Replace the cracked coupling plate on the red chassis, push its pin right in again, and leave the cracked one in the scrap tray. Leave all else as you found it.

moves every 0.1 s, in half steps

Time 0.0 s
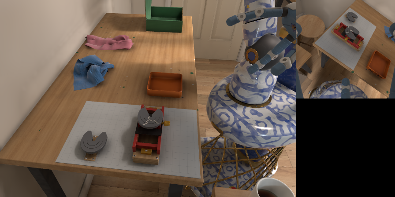C541 R561553356418553478484515598142t500418647i571541647m429541647e578506442

hold
B498497500
B494488500
B490478500
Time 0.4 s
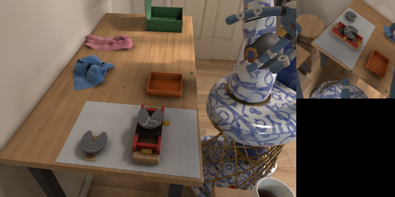C541 R561553357418553479484515598142t500418647i571541647m429541647e578506444

B487473500
B486473500
B489479499
B495489499
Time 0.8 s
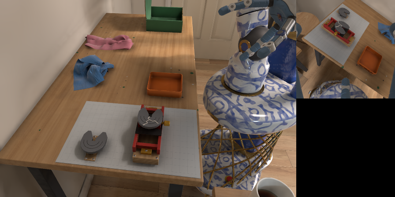C541 R560553371418553478484515598142t500418647i571541647m429541647e577506456

hold
hold
hold
hold
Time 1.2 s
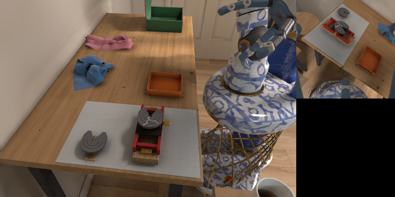C541 R560553371418553479484515598142t500418647i571541647m429541647e577506457

hold
R497506495496504501500t500502500i499499500m501499500
R493512491491510503500t500507500i494497500m506497500
R490518484486516502500t500512500i490494500m510494500
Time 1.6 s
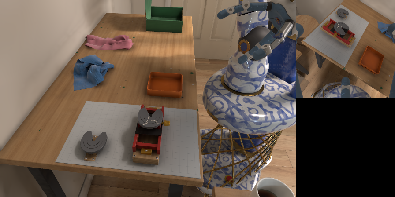C541 R559555369416551481489520597138t500423647i567538647m433538647e579505455

R489522482481520503500t500511500i490495500m510495500
R487524482481520505500t500509499i491495499m509495499
R487524482481520505500t500506500i491495500m509495500
R485524481479520503500t500505500i491494500m509494500
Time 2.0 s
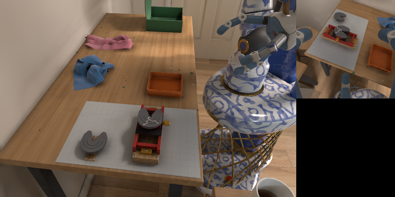C541 R556559366413547486502532595114t500434647i556532647m444532647e585501446

R485526481479520503500t500505500i490494500m510494500
R485528481479518505500t500507500i490494500m510494500
R487528482479518505500t500508500i490494500m510494500
R486526484479518505500t500508500i490494500m510494500
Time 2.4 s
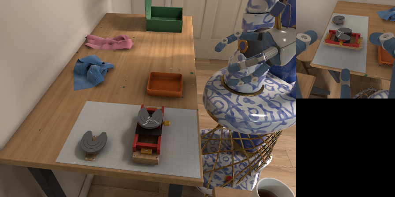C541 R552566362410542493516548586087t500443647i543525647m457524647e590498435

R484528483479518507500t500508500i490494500m510494500
R482530485479516507500t500508500i489494500m511494500
R482530485477516507500t500508500i489494500m511494500
R482530487477516507500t500511500i489494500m511494500
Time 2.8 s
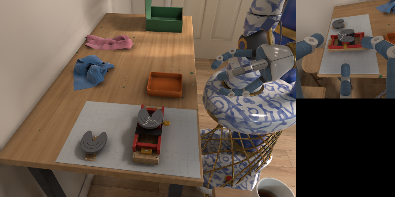C541 R548572358407537498523563574062t500453647i530517647m470517647e594497422

R484532487477514507500t500512500i489494500m511494500
R483532489477514507500t500512500i489494500m511494500
R481532491477514507500t500512500i495497500m505497500
R481532491477512507500t500512500i496497500m504497500
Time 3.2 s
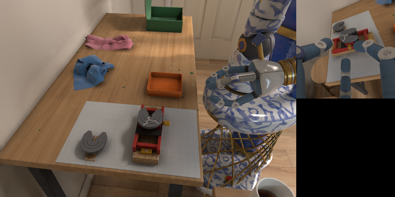C541 R545579356405533502527574561037t500467647i520512647m480512647e597498409

R481534491474512508500t500512500
R481534493474512508500t500507497i488493495m512493495
R481534493474510508500t500502500i499500500m501500500
R481536495474510508500t500504499i496498498m504498498
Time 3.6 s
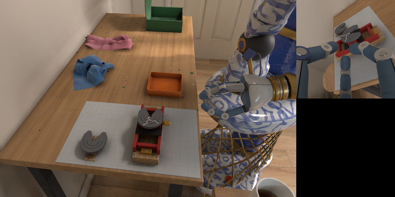C541 R540587354404527505526587541021t500477646i514508645m486508645e599501397

R481536495474510508500t500513496i488493493m512493493
R481534495474508508500t500501501i503502501m497502501
R480534497474508508500t500497502e512524449
R480536497474508508500
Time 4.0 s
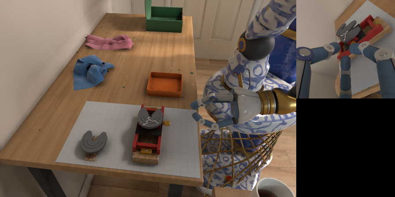C541 R536594354403522507523594524017t500481646i513508645m487508645e600507384

R481536495474508508500
R480534497475510506500
R483530495477508507500
R486524498481506505500
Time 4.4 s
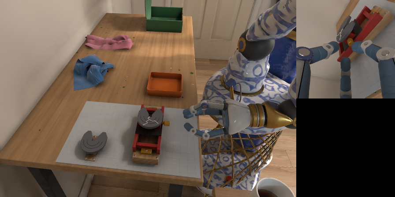C541 R531602352402518510518598503025t500479647i517510646m483510646e601513373

R490516498487504504500
R494508499
hold
hold
hold
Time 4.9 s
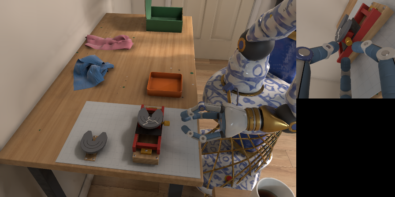C541 R530604352402517510517599498025t500479647i517510646m483510646e601516370

R492508501501500506500t500503499i498498499m502498499
R479516503500500512500t500509496i489494495m511494495
R463520502502500516500t500503499i496498499m504498499
R455518505502500516500t500508497i489494495m511494495
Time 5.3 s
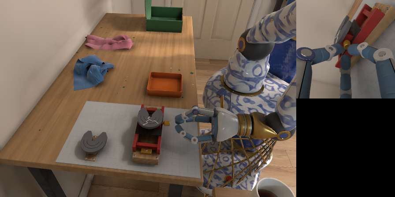C541 R524607353401508511508600499012t500485645i511507644m489507644e601522363

R459512506500500510500t500496502i505503503m495503503
R471504506t500496502
R483500504
Rm496502502
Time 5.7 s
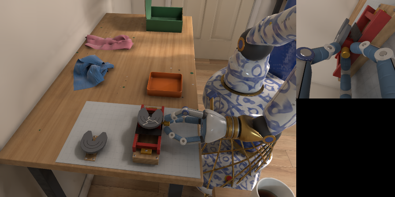C541 R519608354401505511505600499020t500482646i515509646m485509647e599526359

Rm499501500
Rt500502500i498498500m502498500
Rt500505500i496497500m505497500
Ri496497500
Rt500505500i495497500m505497500
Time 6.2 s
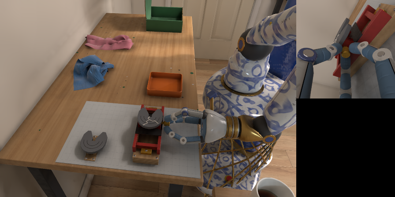C541 R519608354401505511505600499015t500485646i513507647m487508647e599526359

Rt500505500i495498500m505497500
Rt500503498i495498497m505497497
Rt500510494i485492490m515491490
Rt500518489i477487483m524486482
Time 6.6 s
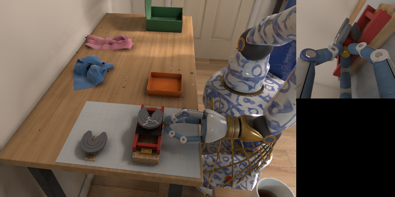C541 R519608354401505511505600499009t500488646i511506646m489506647e599526359

R502498500t500520488i475486481m526485480
R512498498
R527500496
R543500496
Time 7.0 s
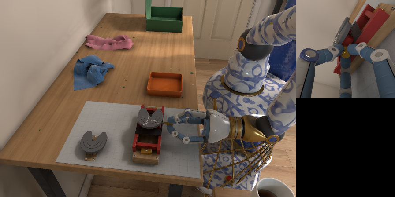C541 R522608353401505511505600499007t500489646i510506646m490506646e600526359

R555498494
R562498493
R562500493
R554498494
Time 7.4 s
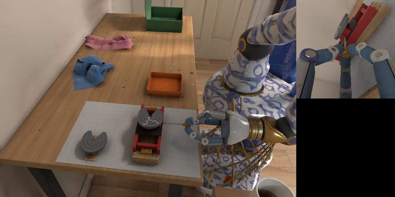C541 R535608352401505510505600499007t500489646i510506646m490506646e606525361

R541494494
R523496497
hold
hold
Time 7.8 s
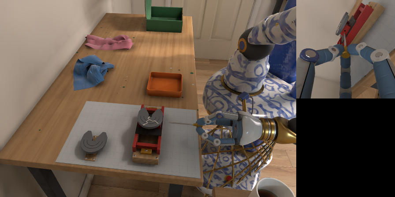C541 R541607351401505511505600499007t500489646i510506646m490506646e609525362

hold
hold
R491500476500498500500
R479500452500496500500
R452500446502494500500
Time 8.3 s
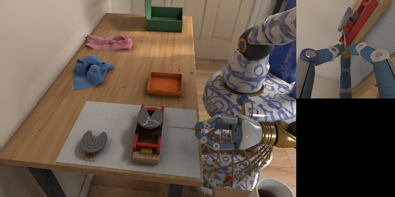C541 R539607346401505510505600499007t500489646i510506646m490506646e608526361

R426502452500494500500
R413506473500496500500
R414508495
R436512506
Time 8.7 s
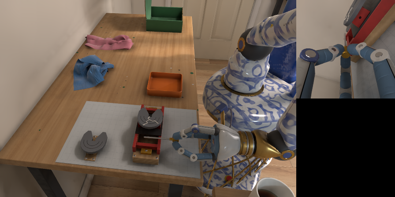C541 R522608340400504508504600500007t500489646i510506646m490506646e600529357

R463516506t500514492i481489488m520489487
R485510504t500505497i493496496m507496496
R494504501500498500500t500499500i501500500m499500500
Rt500499500i501501500m499501500
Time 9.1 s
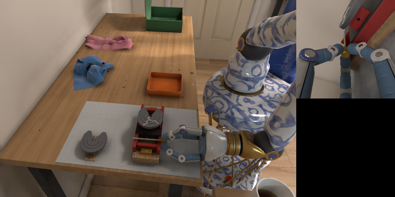C541 R517610340400504507504600500009t500487646i511506646m489506646e597531355

Rt500499500i501501500m499501500
Rt500499500i502502500m499501500
Rt500495500i505504500m495503500
Rt500494500i506504501m494504500
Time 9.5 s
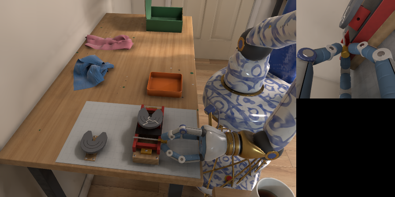C541 R516610340400504506504600500015t500484646i513507646m487507647e597531355

Ri506504501m496503500
Rt500498500i505504501
hold
Ri504503501
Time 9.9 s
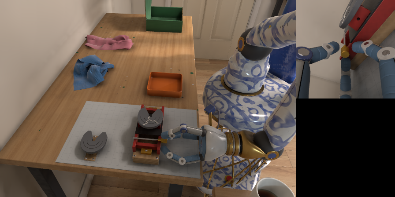C541 R517610340400504507504600500025t500480646i518511646m483510647e597531355

hold
hold
R520496499t500494500i509505501m494503500
R539490498499500496500t500488501i515508501m489506500
R536482499494504487500t500484500i514508500m485508500
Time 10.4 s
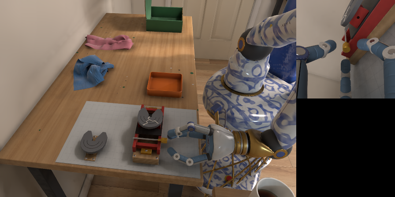C541 R522609340400507507507600499044t500471647i528517647m476514647e599529357

R522476501489506478500t500482500i513507500m484509500
R510474503486508472500t500482500i512507500m484509500
R505472507486508470500t500483500i513507500m485509500
R501472508487510468500
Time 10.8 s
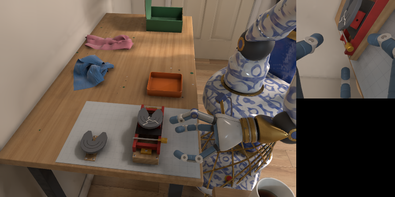C541 R524604341405528511527596489084t500449647i543525647m457524647e596516369

R499474508485510467500
R497476510485508467500
R495478509487508468500
R492480511487508468500
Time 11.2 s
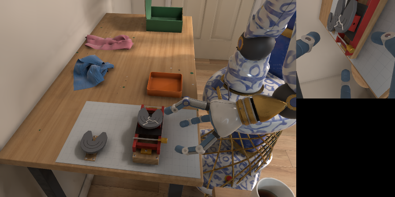C541 R524600343414549512546586478091t500446647i547527647m454527647e592506385

R490482511485510467500
R490484515485510467500
R488486514487508468500
R483486516485508467500
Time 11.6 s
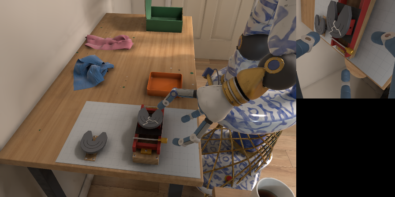C541 R521596346431572511565567465091t500446647i547527647m454527647e589501397

R481488515484508469500
R479490517484508469500
R477494517487510468500
R473496520487510468500
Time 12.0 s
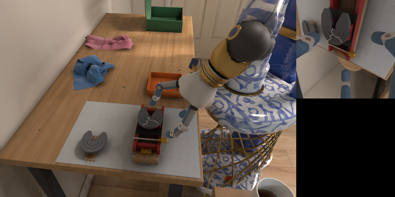C541 R517595350451587506576546454091t500446647i547527647m454527647e586499404

R473496520485508467500
R470498522485508467500
R468500521485508467500
R468502521484508469500
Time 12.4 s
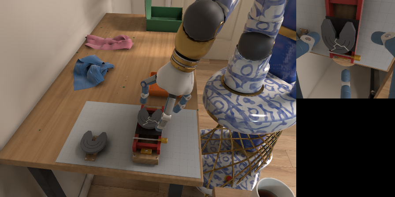C541 R512595354470596500580525446091t500446647i547527647m454527647e582500406

R470502522486508470500
R477502517489506476500
R484502510492504485500
R493500505495502493500
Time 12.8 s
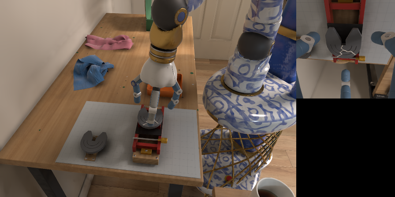C541 R507596357488599492580505441091t500446647i547527647m454527647e576501404

R498500502498500498500
hold
hold
R498504500505500495500
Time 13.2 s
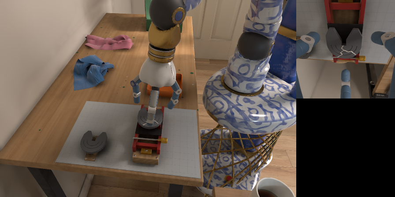C541 R507596357489599492580504441091t500446647i547527647m454527647e576501404

R494508499507500491500
R490516498510498487500
R490522498512498486500
R492528497508500489500
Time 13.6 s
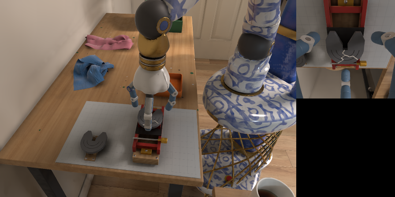C541 R505599357497600499581502442091t500446647i547527647m454527647e570504398

R496528499505500495500e486512476
R500518502
R502506500500500500500
hold
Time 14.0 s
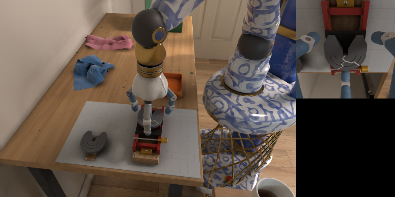C541 R505603357500600501581501442091t500446647i547527647m454527647e568506395

Rt500503500i498499500m502499500
Rt500505500i496498500m504498500
Rt500505500
Rt500505500i496498500m504498500
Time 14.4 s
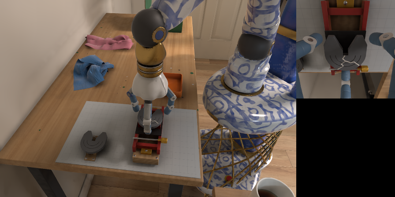C541 R505603357500600501581501442084t500450647i544525647m457525647e568506395

Rt500505500i496498500m504497500
Rt500505500i496498500m504497500
Rt500505500i496498500m500500499
R500500500t500501500i496497500
Rt500499500i496497500
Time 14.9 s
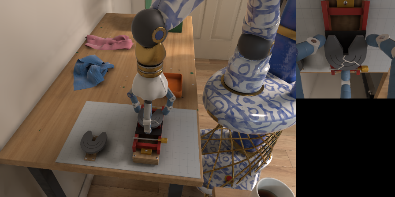C541 R505603357500600501581501442076t500455647i539522647m458525646e568506395

Rt500503499i497498499m504498500
Rt500510498i490494498m512493499
Rt500516497i483491496m519489497
R500496500t500518496i480489494m521487495
R500484500
R500470502
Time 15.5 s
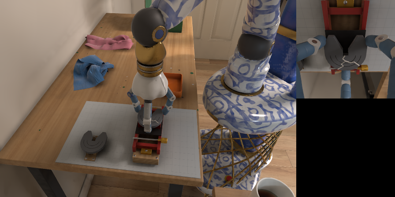C541 R505602357500600501581501442072t500457646i537522646m460524646e568506396

R503454509497500504500i481489495
R507442521497500508500
R517452549491500519500
R525472577488500528500
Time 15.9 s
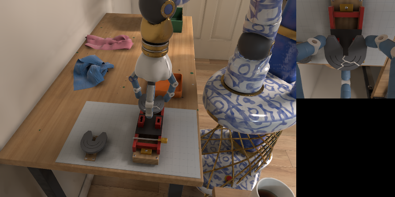C541 R506592362492600497581505441072t500457646i537522646m460524646e576501405

R534482596487500532500
R535486604489500531500
R536492607494500523500
R536498607498502516500
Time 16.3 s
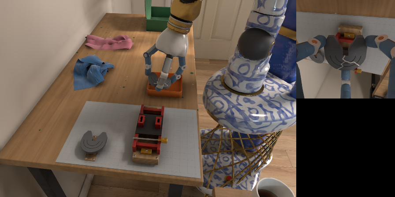C541 R513589384470595489579517441072t500457646i537522646m460524646e596497429

R534504606503502509500
R533508604508500501500
R531512602511502496500
R528512597513502492500
